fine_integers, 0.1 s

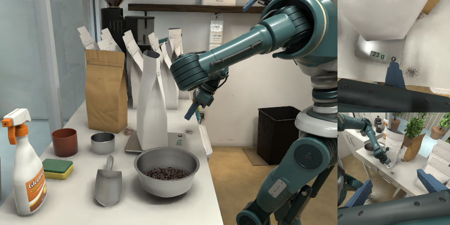R 328 -92 472, 20 80 -56, 95 -2 32, 110. L 369 264 105, 36 31 -88, 65 -76 0, 0. Camera -311 1075 527, 65 -67 -36, -71 -70 2
32754,-9159,47184,-16079,-18617,-11599,11000,36946,26418,10484,-27117,-10099,-6864,0

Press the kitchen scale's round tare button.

32758,-9183,47200,-16079,-18613,-11600,11000,36909,26453,10327,-27111,-10089,-6866,48
